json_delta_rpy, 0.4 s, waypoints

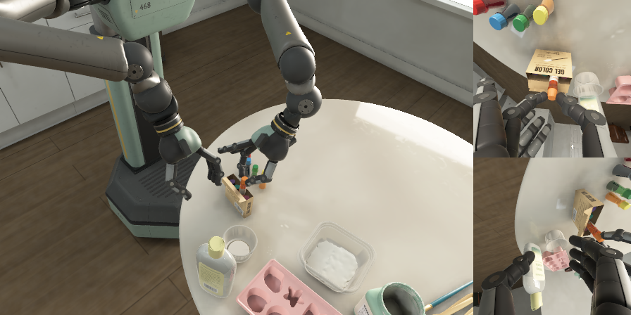R 594 -250 148, 53 7 -85, 16 97 18, 56, tips 0 -37 145, 23 35 147, 0 36 147, -23 35 147. L 640 -138 130, -16 -50 -85, 98 -18 -8, 11, tips 0 15 145, 23 -93 138, 0 -14 147, -23 -93 138. Camera 992 -564 793, -46 50 -73, 69 72 5

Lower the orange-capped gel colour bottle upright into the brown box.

{"right": {"position": {"x": 0.0, "y": 0.1, "z": 0.0}, "thumb": {"thumb_x": 0.0, "thumb_y": 0.4, "thumb_z": 0.0}, "index": {"index_x": 0.0, "index_y": -0.1, "index_z": -0.1}, "middle": {"middle_x": 0.0, "middle_y": 0.1, "middle_z": 0.1}, "ring": {"ring_x": 0.0, "ring_y": -0.1, "ring_z": 0.0}}, "left": {"position": {"x": -0.8, "y": -3.5, "z": -10.4}, "rotation": {"roll": 3.0, "pitch": -0.5, "yaw": 0.0}, "grip": 0.00, "thumb": {"thumb_x": 0.0, "thumb_y": -5.7, "thumb_z": -1.9}, "index": {"index_x": 0.0, "index_y": -0.4, "index_z": -0.1}, "middle": {"middle_x": 0.0, "middle_y": 8.6, "middle_z": -2.9}, "ring": {"ring_x": 0.0, "ring_y": -0.4, "ring_z": -0.1}}}
